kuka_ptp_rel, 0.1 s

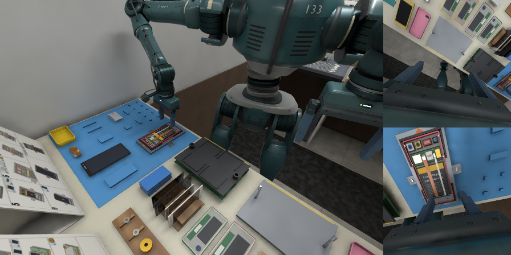R joints 73 94 -121 138 52 -60 75, 202 -343 52, 0 0 -100, -35 -94 0, 61. L joints 86 45 -76 118 -87 101 -106, 386 158 272, 0 0 -100, 0 -100 0, 110. Torso joints 458. Base. Camera 763 -2 532, -73 -29 -62, -40 92 3

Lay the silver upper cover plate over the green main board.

R: PTP_REL {A1 -0.28, A2 3.00, A3 1.97, A4 -3.34, A5 4.18, A6 1.36, A7 -7.42}
R: GRIP(81.3)
L: PTP_REL {A1 -0.02, A2 -0.03, A3 -0.02, A4 -0.07, A5 -0.02, A6 -0.01, A7 -0.04}
